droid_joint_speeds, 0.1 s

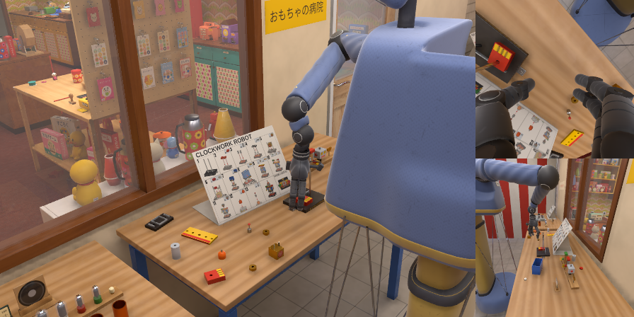R joints 85 40 -117 136 -69 -28 59, 466 -160 113, 8 3 -100, -54 84 -2, 73, tips 0 -49 177, 15 47 178, -15 47 178. Torso joints 872. Base. Camera -388 1111 1000, 60 -67 -42, -76 -65 -5

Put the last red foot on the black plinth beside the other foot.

[-0.06, -0.52, 0.11, -0.27, 0.01, 0.23, -1.08, 0.51, 0.000, 0.000, 0.000, 0.000, 0.000, 0.000, 0.000, 0.000, 0.000, 0.005, 0.000, 0.000, 0.00]
